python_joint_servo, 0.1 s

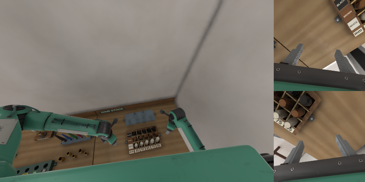R joints -8 20 -7 119 19 -107 -38, 387 -287 157, 0 0 -100, 82 -58 0, 80. L joints 68 39 -118 122 49 -67 52, 347 151 155, 1 0 -100, -70 -71 0, 80. Torso joints 890. Base. Head -6 47. Camera 133 -9 881, 68 -8 -73, -11 -99 0
right.servo_j([-0.137, 0.345, -0.131, 2.081, 0.332, -1.873, -0.669])
right.gripper.move(0.080)
left.servo_j([1.181, 0.680, -2.060, 2.134, 0.858, -1.169, 0.906])
left.gripper.move(0.080)
torso.move(0.890)
base.move(0.000, 0.000, 0.000)
head.move(-0.111, 0.820)

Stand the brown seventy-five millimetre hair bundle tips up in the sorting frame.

finish()
